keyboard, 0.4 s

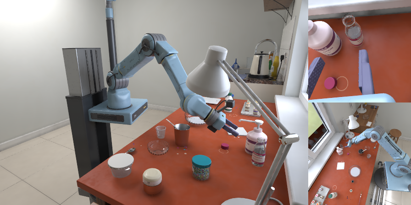R 301 316 639, 79 52 -32, -36 -2 -93, 60. Base. Camera 446, -1 28 96, 100 2 0

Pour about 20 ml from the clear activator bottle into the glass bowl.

> d27 f12 s17 e4 l6
